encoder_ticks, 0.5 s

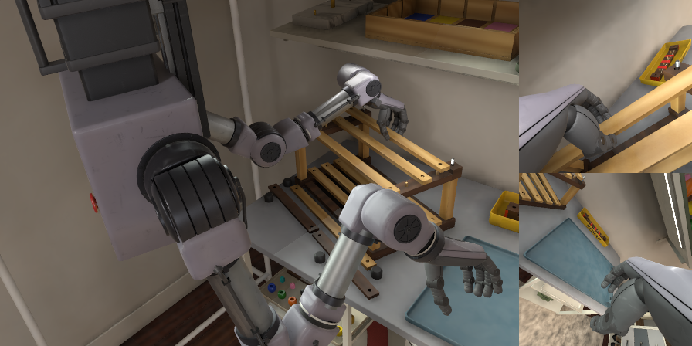R joints 7 9 139 -3 -105 -18, 420 -342 275, 7 -36 -93, 98 18 0, 52, tips 15 13 125, 24 80 126, 5 80 126, -14 80 122, -35 81 110. L joints 47 -1 63 3 -71 2, 726 250 226, 4 -9 -100, -100 -1 -4, 25, tips 15 -28 124, 22 -67 125, 5 -67 125, -13 -67 122, -32 -64 109. Torso joints 689. Base. Camera -58 -761 924, 28 79 -54, 91 -40 -11
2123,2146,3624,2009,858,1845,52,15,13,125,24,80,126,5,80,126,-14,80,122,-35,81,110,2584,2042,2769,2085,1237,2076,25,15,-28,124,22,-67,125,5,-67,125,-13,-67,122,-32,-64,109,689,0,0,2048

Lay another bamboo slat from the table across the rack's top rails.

2124,2146,3624,2009,858,1845,53,15,13,125,24,81,126,5,80,126,-14,80,122,-35,81,110,2582,2047,2760,2102,1246,2066,10,17,-50,117,21,-54,122,5,-61,123,-13,-62,120,-32,-64,110,689,0,0,2048
